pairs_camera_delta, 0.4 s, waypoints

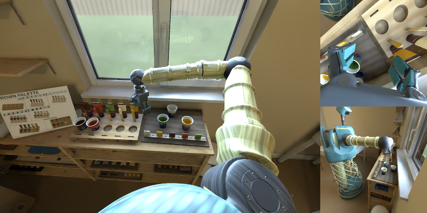R -117 17 806, 0 74 67, -60 -54 59, 98. Base. Head -37 42. Camera 744, 0 -74 -67

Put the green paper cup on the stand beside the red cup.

position x=+133 y=+37 z=+49 rotation rx=-0.1 ry=+0.3 rz=-0.3 | base forward=+0 left=+0 turn_left=+0.0
